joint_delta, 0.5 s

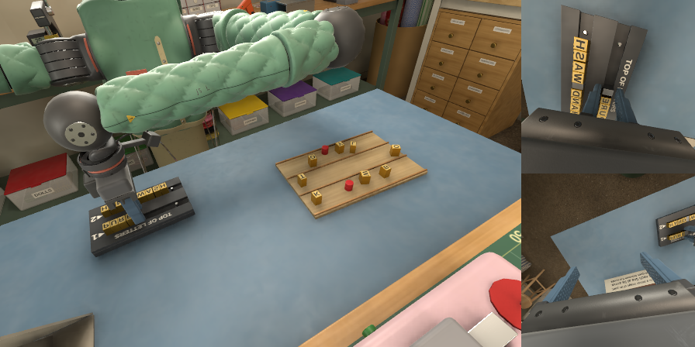R joints 114 67 -83 111 -70 112 -131, 632 -409 273, 0 0 -100, 0 100 0, 110. L joints 99 20 -92 104 98 -89 1, 684 -99 43, -1 1 -100, 99 12 -1, 26. Torso joints 455. Camera 1119 37 442, -72 22 -66, 36 93 -8

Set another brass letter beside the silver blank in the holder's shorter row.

R501499500500500501501500 L520559504519518490535500
